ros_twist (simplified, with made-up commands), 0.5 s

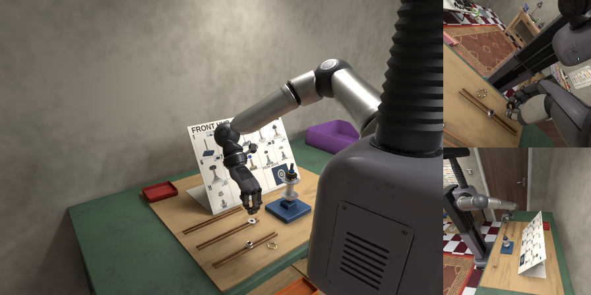R 381 -143 130, 0 0 -100, -96 26 0, 10, tips 12 27 105, 21 51 106, 5 49 105, -8 36 48. Base. Camera -15 343 549, 67 -65 -37, -70 -72 -1

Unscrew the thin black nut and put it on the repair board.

twist: {linear: {x: -0.005, y: 0.079, z: -0.155}, angular: {x: 0.01, y: 0.00, z: 0.16}}
gripper: {position: 0.000}
thumb: {thumb_x: 0.000, thumb_y: 0.000, thumb_z: 0.000}
index: {index_x: 0.000, index_y: 0.000, index_z: 0.000}
middle: {middle_x: 0.000, middle_y: 0.000, middle_z: 0.000}
ring: {ring_x: 0.000, ring_y: 0.000, ring_z: 0.000}
cmd_vel: {linear: {x: 0.000, y: 0.000}, angular: {z: 0.000}}
